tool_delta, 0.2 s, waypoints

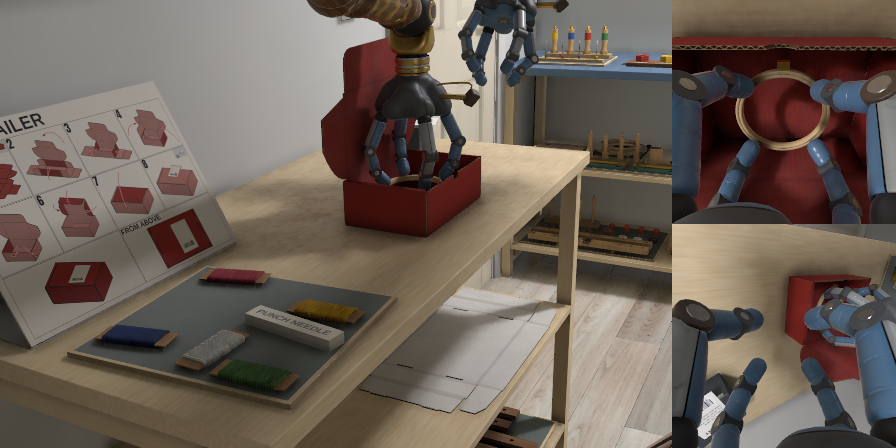R 298 274 1641, -26 82 -51, -89 -41 -21, 66, tips 0 -43 179, 43 -1 179, 0 43 179, -43 0 179. L 120 415 1421, 0 100 0, 25 0 -97, 86, tips 0 50 179, 55 0 179, 0 -56 179, -54 1 179. Base. Camera 485, -2 33 94, 100 5 0

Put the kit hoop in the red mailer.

R500500500500500500501t500500500i500500500m500500500r500500500 L499500527501500500485t500491497i485500496m500515496r515500496 B500500500
